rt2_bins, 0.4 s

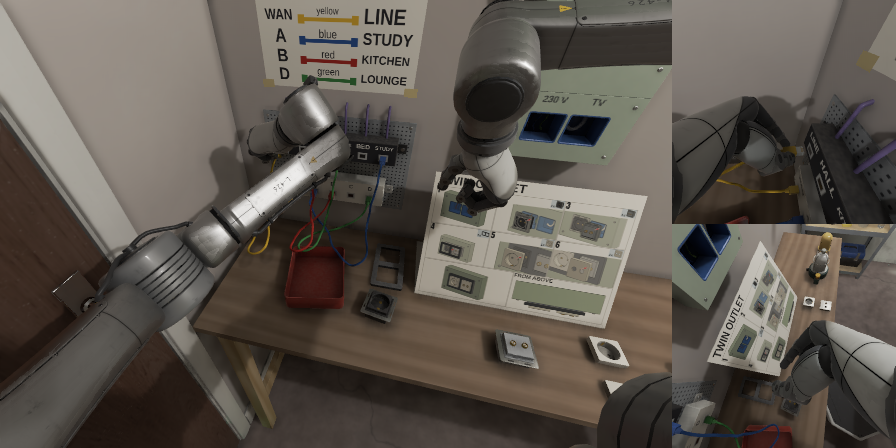R 485 -346 1131, 62 10 -78, -50 -71 -49, 11, tips 15 31 134, 16 70 135, 7 47 80, -11 44 71. L 807 -85 1085, 60 -26 -76, -35 -94 4, 1, tips 16 -38 134, 17 -63 135, 7 -48 67, -11 -47 59. Base. Head -17 41. Camera 137 -28 1424, 72 -22 -65, -29 -96 0

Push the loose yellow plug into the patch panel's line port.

0 128 128 128 128 128 128 228 128 128 128 128 128 128 128 128 128 128 128 128 133 125 129 131 130 124 255 128 128 128 128 128 128 128 128 128 128 128 129 128 128 128 128 128
